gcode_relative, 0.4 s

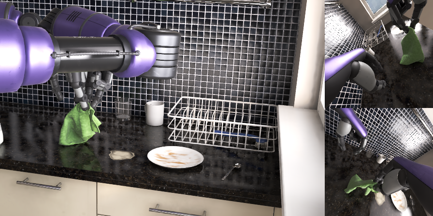R 593 286 182, 6 4 -100, 92 38 7, 0, tips 26 66 219, 42 90 220, 12 91 220, -17 75 98, -39 74 89. L 626 577 136, 0 0 -100, -87 50 0, 45, tips 26 -47 218, 41 -117 220, 11 -117 219, -17 -70 115, -37 -69 104. Camera -12 -1170 614, 52 81 -27, 85 -53 4

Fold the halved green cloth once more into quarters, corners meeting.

T1 G91 G1 X0.0 Y-1.7 Z-0.3
